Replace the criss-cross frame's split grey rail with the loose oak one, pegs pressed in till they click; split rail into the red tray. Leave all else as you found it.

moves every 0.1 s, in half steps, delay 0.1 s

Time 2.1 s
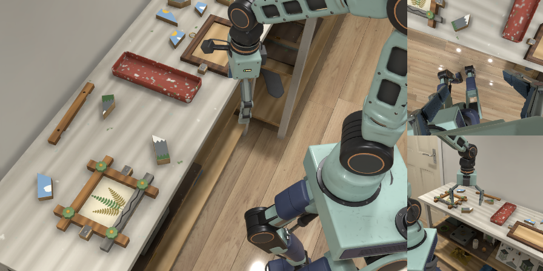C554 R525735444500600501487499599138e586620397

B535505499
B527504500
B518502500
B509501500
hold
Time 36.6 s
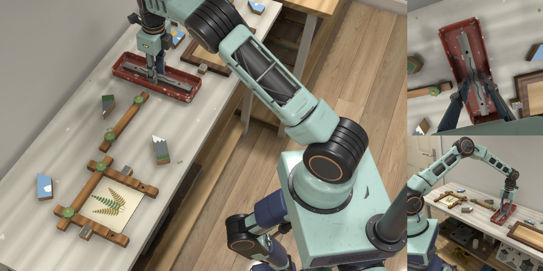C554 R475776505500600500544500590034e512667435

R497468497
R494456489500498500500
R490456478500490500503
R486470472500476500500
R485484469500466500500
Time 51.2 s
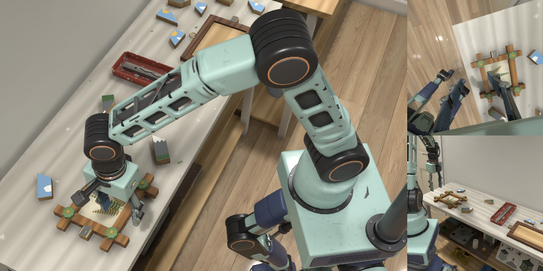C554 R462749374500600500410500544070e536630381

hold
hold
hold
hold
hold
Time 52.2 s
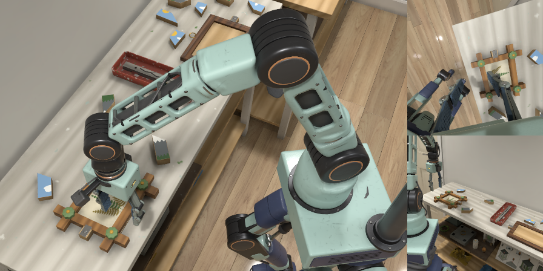C554 R462749375500600500410500544070e535630381

done
